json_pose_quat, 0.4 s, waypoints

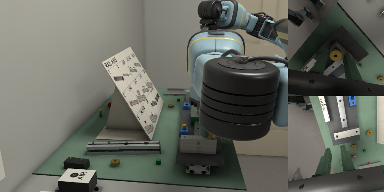R 371 -380 1065, 0 0 -100, 100 0 0, 22. L 376 76 971, 0 0 -100, 86 51 0, 36. Base. Camera 425 764 1268, 18 -94 -28, -98 -17 -3
{"right": {"position": [0.371, -0.380, 1.065], "rotation": [0.001, -0.708, -0.706, -0.001], "gripper": 0.022}, "left": {"position": [0.376, 0.076, 0.971], "rotation": [0.000, -0.494, -0.869, 0.002], "gripper": 0.036}, "base": [0.000, 0.000, 0.000]}

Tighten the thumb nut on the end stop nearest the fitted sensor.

{"left": {"rotation": [-0.001, -0.068, -0.998, 0.000]}}
